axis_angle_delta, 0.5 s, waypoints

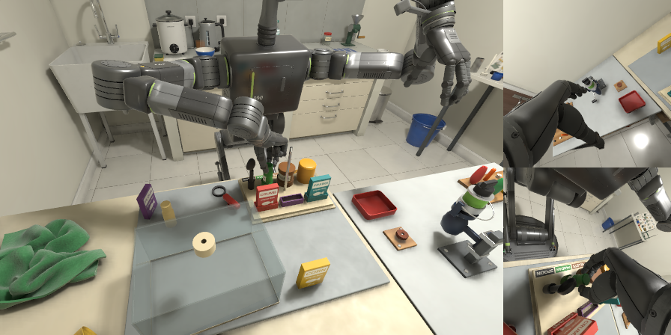R 384 -102 107, 13 12 -98, -67 74 0, 21, tips 14 27 124, 24 64 125, 6 63 125, -10 43 56, -22 42 51. L 465 274 326, 0 0 -100, -100 0 0, 96, tips 15 12 123, 21 -106 124, 4 -106 125, -13 -107 122, -28 -104 102. Base. Camera 886 -328 550, -73 25 -64, 31 95 2

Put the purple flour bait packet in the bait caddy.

right position: 0.0 -0.2 1.8; rotation: -0.01 -0.10 -1.00 0.3; gripper: 3.7; thumb: 0.1 -0.5 0.0; index: 0.0 0.8 0.0; middle: 0.0 0.9 0.0; ring: 0.0 -0.3 0.8; little: 0.1 -0.2 0.7
left position: 0.0 0.0 0.0
